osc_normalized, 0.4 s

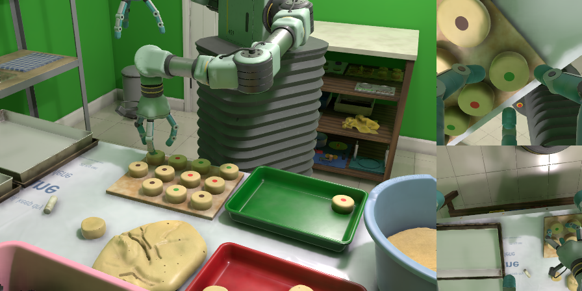R 449 -56 333, 0 0 -100, 0 100 0, 142, tips 0 -82 147, 71 41 147, -71 41 147. L 511 202 68, 0 1 -100, 39 -92 -1, 60, tips 0 39 146, 33 -19 147, -33 -19 146. Base. Camera 963 1281 649, -47 -76 -45, -86 52 2

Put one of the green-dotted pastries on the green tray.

[0.000, 0.002, 0.000, 0.000, 0.000, 0.000, -1.00, 0.000, 0.000, 0.000, 0.000, 0.000, 0.000, 0.000, 0.000, 0.000, 0.000, 0.003, -0.060, 0.000, 0.000, 0.000, 0.15, 0.000, 0.000, 0.000, 0.000, 0.000, 0.000, 0.000, 0.000, 0.000, 0.000, 0.000, 0.000]
